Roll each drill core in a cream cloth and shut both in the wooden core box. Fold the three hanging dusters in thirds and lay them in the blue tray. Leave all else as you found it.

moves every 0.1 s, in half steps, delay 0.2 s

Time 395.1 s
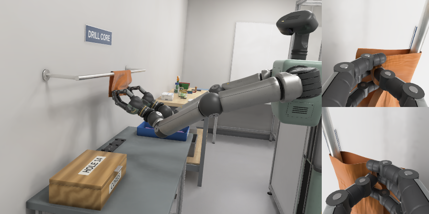C510 R458550641412454515455589508000t500495645i523497644m500508649r477494644e585545649 L446547587414455524544411488000t500504645i523506643m500489649r477501644e551543520

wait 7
R504500500
R504502500t500506496i500505501m500492496r500506502
R506504498t500493499i500517502m500504497r500518503
R506504498t500482500i500525503m500513498r500524503
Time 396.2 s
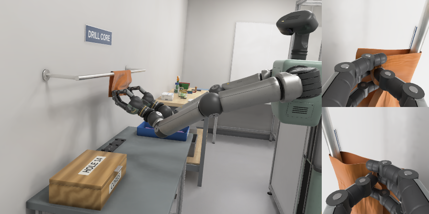C510 R458551642412454515455589508000t500495645i523496644m500508649r477494644e585545649 L446547587414455524544411488000t500504644i523506643m500489649r477501644e551543520

R506506498t500480500i500522502m500514498r500518501
R506508498t500483501m500513499r500516501
R506510498t500492500m500506500
R506508500m500502500r500506500
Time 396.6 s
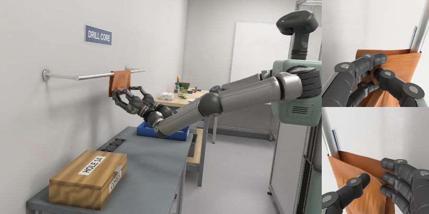C510 R459553641412454515455589508021t500480645i523519647m500520647r477515646e585547648 L446547587414455524544411488000t500504644i523506643m500489649r477502644e551543520

R506508500
R506506498
hold
hold
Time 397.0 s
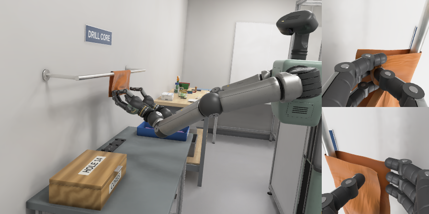C510 R459555641412454515455589508030t500475645i523523647m500524647r477522647e585549646 L446547587414455524544411488000t500504644i523506643m500489649r477502644e551543520

hold
hold
hold
hold
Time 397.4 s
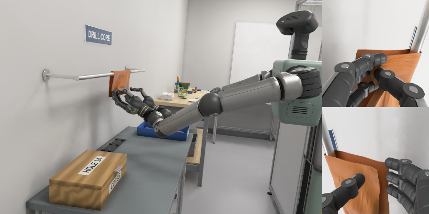C510 R459556641412454515455589508030t500475645i523523647m500524647r477523646e585549646 L446547587414455524544411488000t500504644i523506643m500489649r477502644e551543520

hold
hold
R500492496
R495488492
R494488494
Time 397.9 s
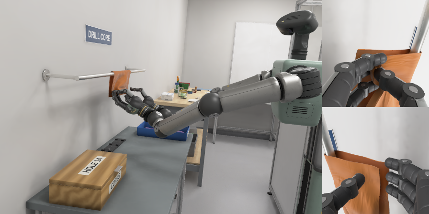C510 R459556641412454515455589508030t500475645i523523647m500524647r477523646e585549646 L446547587414455524544411488000t500504644i523506643m500489649r477502644e551543520

R496492498
R498494500
R500496500
hold
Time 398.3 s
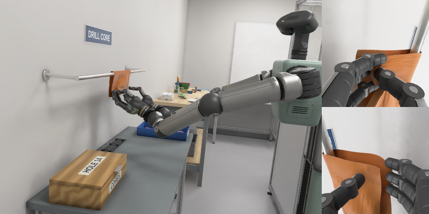C510 R457554641412454515455589508030t500475645i523523647m500524647r477523646e585549644 L446547587414455524544411488000t500504644i523506643m500489649r477502644e551543520

hold
hold
R504492500t500503500i500496500m500497500r500497500
R504486500500500498500t500505500i500495500m500495500r500495500
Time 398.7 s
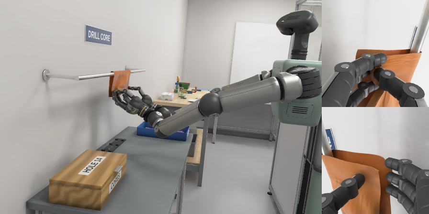C510 R456554641412454515455589508030t500475645i523523647m500524647r477523646e585549643 L446547587414455524544411488000t500504644i523506643m500489649r477502644e551543520

R506482498i500495500m500495500
R506482498t500505500i500495500m500495500r500495500
R506484500t500505500i500495500m500495500r500495500
R504486500i500495500m500495500r500495500 Lt500488494
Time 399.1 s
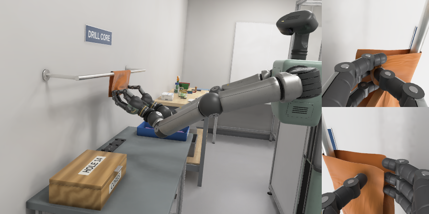C510 R457552641412455515456589508022t500479645i523518647m500519647r477518646e584547646 L446547587414455524544411488000t500504644i523506643m500489649r477502644e551543520

R504492498t500504500i500494500m500495500r500495500
Rt500505500i500494500m500495500r500495500
Ri500494500m500495500r500495500
Rt500505500i500494500m500495500r500495500
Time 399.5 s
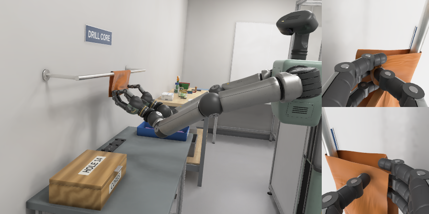C510 R457550641412455515456589508012t500484645i523512647m500514647r477513647e584545647 L446547587414455524544411488000t500504644i523506643m500489649r477502644e551543520

Rt500505500i500494500m500495500r500495500
Ri500494500m500495500r500495500
R504496498t500505500i500494500m500495500r500495500
Rt500505500m500494500r500495500
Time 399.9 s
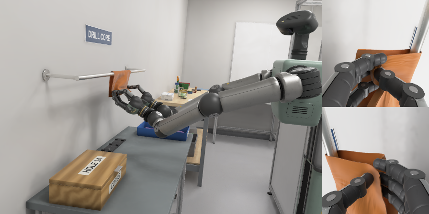C510 R457550641412455515456589508001t500489645i523505647m500508647r477507647e584545647 L446547587414455524544411488000t500504644i523506643m500489649r477502644e551543520

Rt500506500m500493500r500495500
Rt500503499i500498499m500496499r500499500
Rt500509496i500496498m500493496r500497498
Rt500514493i500494497m500490495r500494497
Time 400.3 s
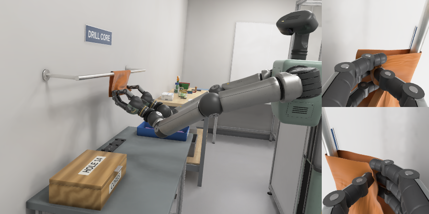C510 R456550641412455515456589508000t500490647i523501647m500507649r477502647e584545647 L446547587414455524544411488000t500504644i523506643m500489649r477502644e551543520

Rt500516492i500494497m500488495r500493497
hold
hold
hold
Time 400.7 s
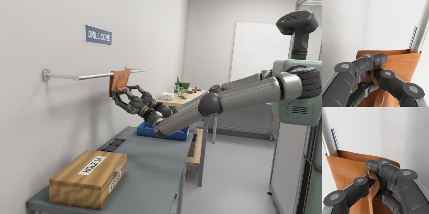C510 R456550641412455515456589508000t500492645i523495644m500508648r477497644e584545647 L446547587414455524544411488000t500504644i523506643m500489649r477502644e551543520

hold
hold
hold
hold
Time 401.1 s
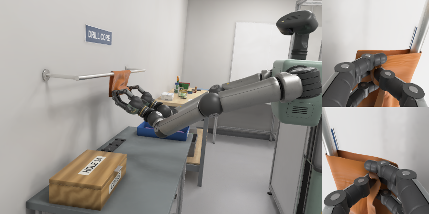C510 R456550641412455515456589508000t500493645i523494644m500509649r477496644e584545647 L446547587414455524544411488000t500504644i523506643m500489649r477502644e551543520

hold
R512496499498500492500 L510496497498500492500
R518494497497500482500 L518494495497500484500
R522488495495500480500 L522490493495500480500
R522488493495498480500e511452553 L522492493493500480500
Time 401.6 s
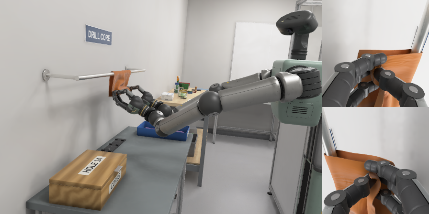C510 R457550641410460515460591507000t500493645i523494644m500509649r477496644e585544650 L446547587412459524540409489000t500504644i523506643m500489649r477502644e550542517

R522492493497498478500e513456549 L518492493493500480500
R520492495497498478500 L518494495493500478500
R520494495497498478500 L520494497493500478500
R520492495497500478500 L520492497495500478500
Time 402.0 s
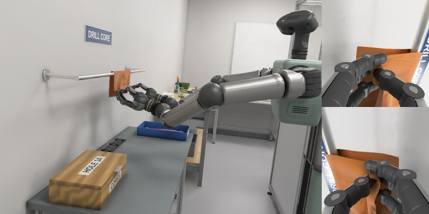C510 R462549639404475516475597504000t500493645i523494644m500509649r477496644e588533664 L450547586407474525525403493000t500504644i523506643m500488649r477502644e547533505

R520492493495500476500 L520492495495502478500
R520492493495498476500 L520492493493502478500
R522490493495498476500 L520494493493500478500
R522492495495498476500 L520494495493500476500
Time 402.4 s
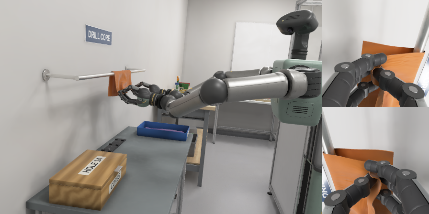C510 R465549639402493516493600501000t500493645i523494644m500509649r477495644e593526673 L454546585404492526508400497000t500504644i523507643m500488649r477502644e547528495

R522492495497498476500 L522494497493500476500
R522492493498498474500 L522492495493500476500
R520492493496500474500 L522494495492502473500
R520494495496500474500 L520494495492502473500
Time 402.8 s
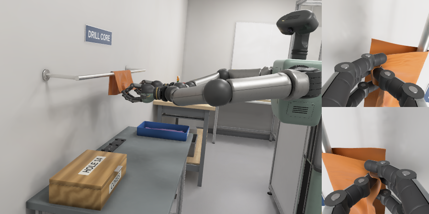C510 R470548637402511515511599498000t500494645i523494644m500509649r477495644e599523680 L458545585404510526490400502000t500504644i523507643m500488649r477502644e548527487

R522496493496500472500 L522494495494500474500
R524496495496500472500 L522496495494498474500
R524496495496500472500 L522498495492500473500
R522496495496502472500 L522498493492500473500
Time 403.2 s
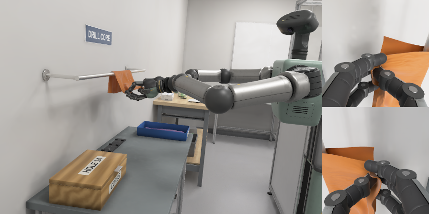C510 R474547636406530514530595495000t500494645i523494644m500509649r477495644e601522682 L463545584408529526471404507000t500504644i523507643m500488649r477502644e550533485

R522498493496502472500 L522498493492498471500
R524498493498502472500 L522498493492498471500
R524498493498502472500 L522498493492500473500e494492570
R522496493496500472500 L524498497492500473500e487468555
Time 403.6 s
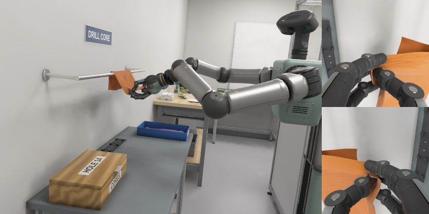C510 R479547635414549513548587491000t500494645i523494644m500509649r477495644e598521679 L467545582416549523453413511000t500504644i523507643m500488649r477502644e550540494

R520496495496500474500 L524494501493500478500e479414521
R518496495497502478500 L520496497493500480500e480382495
R518498495497502480500 L517498487491498479500e486390493
R520496493497500478500e484462475 L519500489493498478500e496402502
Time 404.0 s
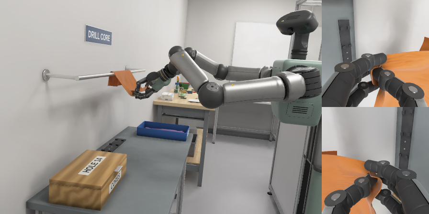C510 R483547634425565512564576488000t500494645i523494644m500509649r477495644e593516674 L472545582425563521439423516000t500503644i523507643m500488649r477502644e547532504

R522498493497500476500e484450473 L521498491494498474500e501404510
R526496494495502476500e486448471 L523496491492500473500e505410516
R531500492495502476500e488454473 L529498492493500476500e509422517
R535500492497502478500e495456480 L535498490495500478500e509438511
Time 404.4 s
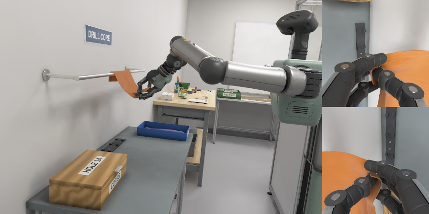C510 R487547633437577511576564487000t500494644i523494644m500510649r477495644e590508669 L476546580437576516426435518000t500503644i523507643m500488649r477502644e546509503

R541500488497502482500e501454488 L541500490495500482500e512450505
R545500489497502484500e506454492 L545502489495498484500e510458505
R547500489497502484500e508456495 L547500489495498484500e512460505
R545500489497502484500e506460492 L545500489497500484500e510466503
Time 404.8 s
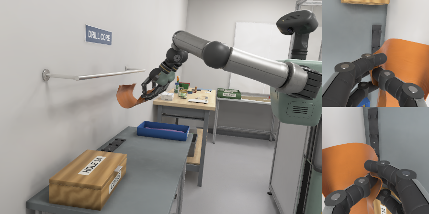C510 R495548631449586509584551484000t500494644i523494644m500510649r477495644e589498666 L483547578449585513417448520000t500503644i523507643m500488649r477502644e548495504

R543502489497502484500e506466492 L543502489497500484500e510472503
R543502489497502486500e506468492 L543504487497498484500e510474505
R543502489497502486500e506470492 L543502489495498486500e510476505
R543502491497502486500e505474490 L543500489495500486500e508478504
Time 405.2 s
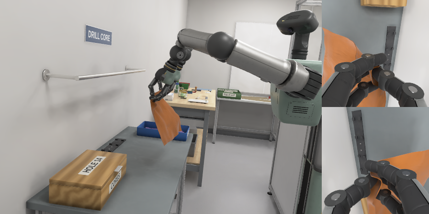C510 R505549628460591508589541481000t500494644i523494644m500510649r477495644e592489665 L493547576460591510411458521000t500503644i523507643m500488650r477502644e550487503

R543502491497502486500e505476490 L543502491497500486500e508478504
R541502490497502484500e505478490 L541502490497500486500e510476503
R537500490497500486500e503482490 L537500490497498486500e510478505
R522500493498500492500e500490492 L522500493e506490506
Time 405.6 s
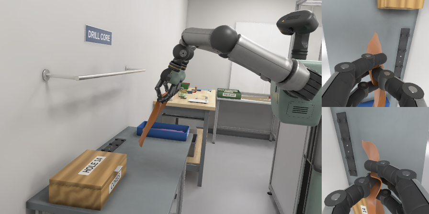C510 R514549626469595506593531479000t500494644i523494644m500510649r477495644e594483665 L502548574469595507407468521000t500503644i523507643m500488650r477502644e552481502

hold
R502498500
hold
hold
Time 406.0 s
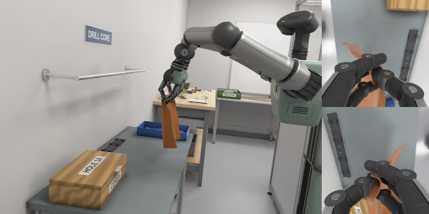C510 R517550625474597505594526479000t500494644i523494644m500510649r477495644e595480664 L506548573474596506406473521000t500503644i523507643m500488650r477502644e554478502

hold
hold
hold
hold
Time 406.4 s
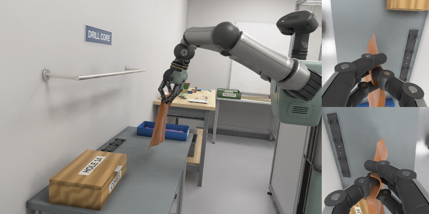C510 R517550625475597505594526479000t500494644i523494644m500510649r477495644e595480664 L506548573474596506406473521000t500503644i523507643m500488650r477502644e554478502

hold
hold
hold
hold
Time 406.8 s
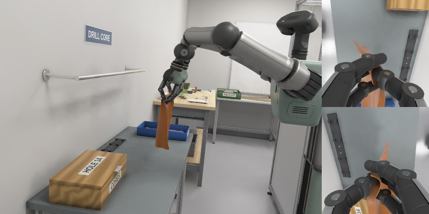C510 R517550625475597505594526479000t500494644i523494644m500510649r477495644e595480664 L505548573474596506406473521000t500503644i523507643m500488650r477502644e554478502

hold
hold
hold
hold
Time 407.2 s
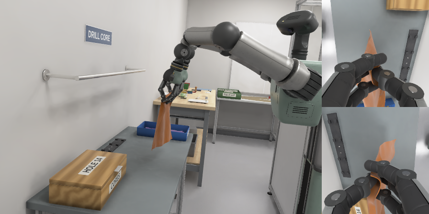C510 R517550625475597505594526479000t500494644i523494644m500510649r477495644e595480664 L505548573474596506406473521000t500503644i523507643m500488650r477502644e554478502

hold
hold
hold
hold
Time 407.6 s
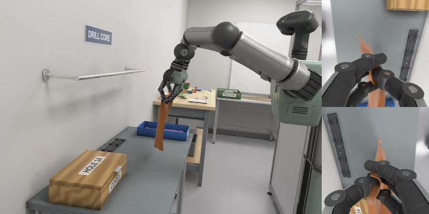C510 R517550625475597505594526479000t500494644i523494644m500510649r477495644e595480664 L505548573474596506406473521000t500503644i523507643m500488650r477502644e554478502

hold
hold
hold
hold
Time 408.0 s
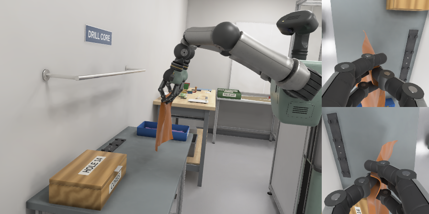C510 R517550625475597505594526479000t500494644i523494644m500510649r477495644e595480664 L505548573474596506406473521000t500503644i523507643m500488650r477502644e554478502

B502499497
B508495490
B516490482
B523485473
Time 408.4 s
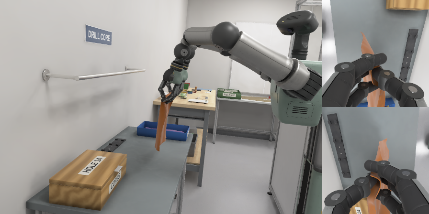C510 R517549626475597506594526478000t500494644i523494644m500510649r477495644e595480664 L505548574474596506406473521000t500503644i523507643m500488650r477502644e553478503

B529480465
B535476457
B540473451
B543470446
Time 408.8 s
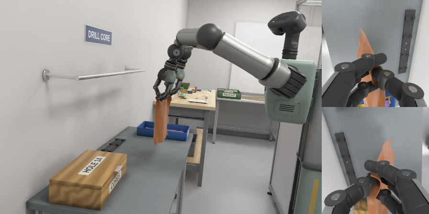C510 R515550649475597508592526470000t500494644i523494644m500510649r477495644e596480677 L498549598475596509408473530000t500503644i523507643m500488650r477502644e542478520

B545468443
B547466440
B548466440
B548466440
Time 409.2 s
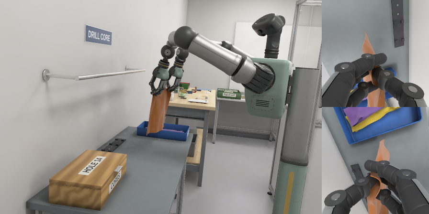C510 R518550691477597512585526455000t500494644i523494644m500510649r477495644e602480704 L493549643477596513415473545000t500503644i523507643m500488650r477502644e523478558

B546468442
B543469445
B540472450
R504496494 B535476456
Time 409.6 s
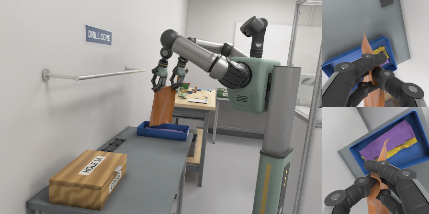C510 R528550735479597516576526440000t500494644i523494644m500510649r477495644e613480733 L495549693479596516424474559000t500503644i523507643m500488650r477502644e509478602

B530480462
B524484470
B517489479
B510494488
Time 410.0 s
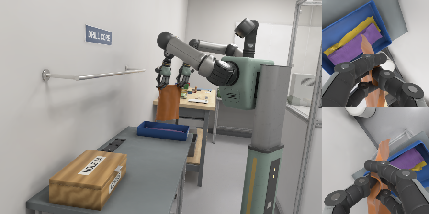C510 R541550765481597518568526431000t500494644i523494644m500510649r477495644e626480753 L502549727481596519432474568000t500503644i523507643m500488650r477502644e505478638

hold
hold
hold
hold
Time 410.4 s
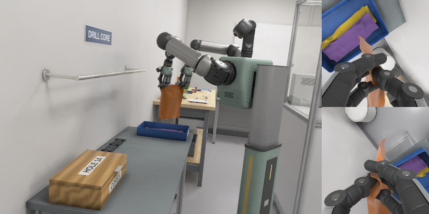C510 R544550771482597519565526429000t500494644i523494644m500510649r477495644e630479759 L505548735482596519434473571000t500503644i523507643m500488650r477502644e504478649

hold
hold
hold
hold
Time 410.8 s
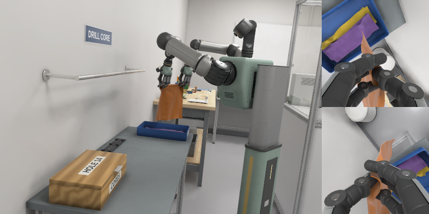C510 R544550771482597519565526429000t500494644i523494644m500510649r477495644e630480758 L504548734482596520434473570000t500503644i523507643m500488650r477502644e504478649

hold
hold
hold
hold
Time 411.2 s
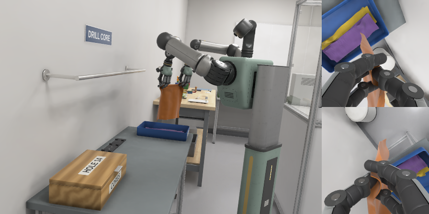C510 R544550771482597519565526429000t500494644i523494644m500510649r477495644e630480759 L504548734482596520434473570000t500503644i523507643m500488650r477502644e504478649

hold
hold
hold
hold
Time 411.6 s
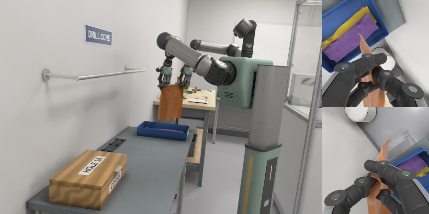C510 R544550771482597519565526429000t500494644i523494644m500510649r477495644e630480759 L504549734482596520434473570000t500503644i523507643m500488650r477502644e504478649

hold
hold
hold
hold
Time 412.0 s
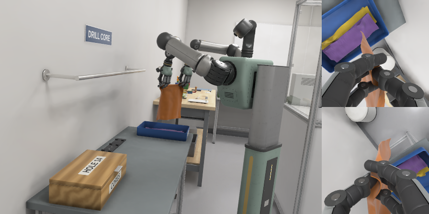C510 R544550771482597519565526429000t500494644i523494644m500510649r477495644e630480759 L504548734482596520434473570000t500503644i523507643m500488650r477502644e504478649

hold
hold
hold
hold
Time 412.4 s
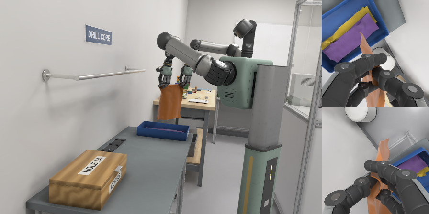C510 R544550771482597519565526429000t500494644i523494644m500510649r477495644e630480759 L504548734482596520434473570000t500503644i523507643m500488650r477502644e504478649

hold
hold
hold
hold
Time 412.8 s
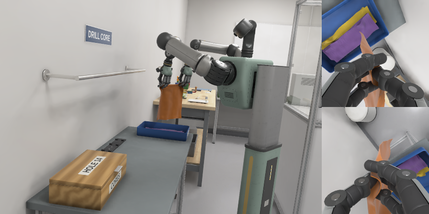C510 R544550771482597519565526429000t500494644i523494644m500510649r477495644e630480759 L504548734482596520434473570000t500503644i523507643m500488650r477502644e504478649

hold
hold
hold
hold
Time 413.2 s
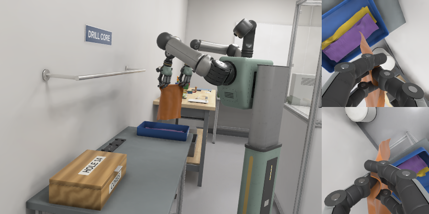C510 R544550771482597519565526429000t500494644i523494644m500510649r477495644e630480759 L504548734482596520434473570000t500503644i523507643m500488650r477502644e504478649

hold
hold
hold
hold
hold
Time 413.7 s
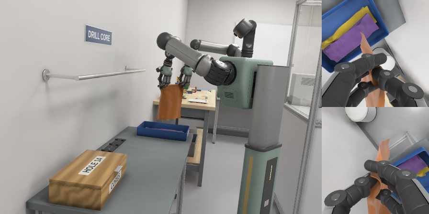C510 R544550771482597519565526429000t500494644i523494644m500510649r477495644e630480759 L504548734482596520434473570000t500503644i523507643m500488650r477502644e504478649

hold
hold
hold
R508500493500506500500 L502500502498506500500
R513500489498512498500 L502500508498512500500e513492513
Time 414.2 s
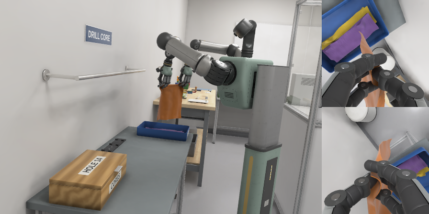C510 R544550771482597519565526429000t500494644i523494644m500510649r477495644e630480759 L504548734482596520434473570000t500503644i523507643m500488650r477502644e504478649

R515498487496516498500 L503500510496514502500e517486513
R515498485498516500500 L501496510496514502500e517488515
R517500485498516500500 L503498510496514500500e517490515
R517500487496516498500 L502500508496514500500e515494515
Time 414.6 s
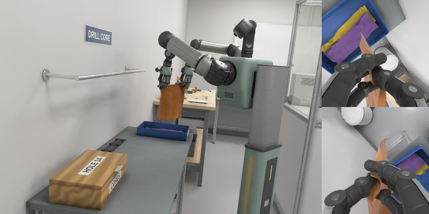C510 R546550769485597519559524423000t500494644i523494644m500510649r477495644e630479758 L504549736483597519441475576000t500503644i523507643m500488650r477502644e506476650

R515498487496516498500 L501498510498516502500e517490515
R515500485498516498500 L501498510498516502500e519490517
R517500483498516498500 L501498510496516500500e519494519
R517498483496516498500 L501498510496516500500e521494521
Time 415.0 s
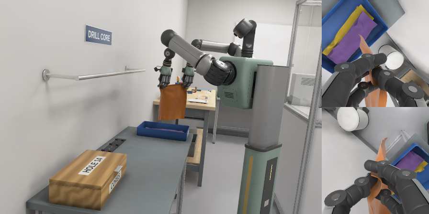C510 R549550766488598518549522416000t500494644i523494644m500510649r477495644e631476757 L504549739485597518450477583000t500503644i523507643m500488650r477502644e510473653

R517498485496516498500 L503498512496516500500e521494519
R517500485496518498500e498484492 L503500512496516502500e521496521
R515500483498518498500e497480488 L501500512496516502500e521500521
R511500481498518498500e493480484 L499500510496516502500
